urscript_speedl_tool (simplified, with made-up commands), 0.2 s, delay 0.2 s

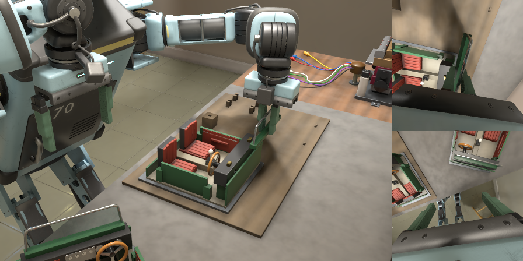R -190 372 624, 0 100 0, -62 0 -78, 110. L 174 486 840, 1 100 0, 87 -1 -49, 14. Base. Camera 609, 1 51 86, 100 -2 0

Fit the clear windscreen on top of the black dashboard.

right: speedl(in_tool([0.000, 0.000, 0.000, 0.00, 0.00, 0.00]), a=5)
right: rq_move(0)
left: speedl(in_tool([-0.167, -0.044, -0.012, 0.00, 0.02, -0.05]), a=5)
left: rq_move(255)
set_base([0.000, 0.000, 0.00])
